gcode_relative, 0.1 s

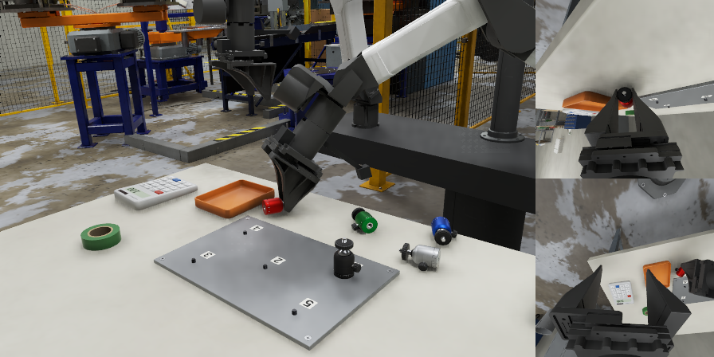R 357 -351 181, 7 -1 -100, 19 98 0, 75. L 468 -133 16, 56 -27 -78, 40 92 -3, 24. Camera 973 473 354, -57 -75 -34, -78 62 -5

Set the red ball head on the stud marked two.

T1 G91 G1 X-0.1 Y-0.1 Z0.0
T2 G91 G1 X-1.4 Y5.8 Z12.5 A-2.7 B6.2 C4.1 S13.8
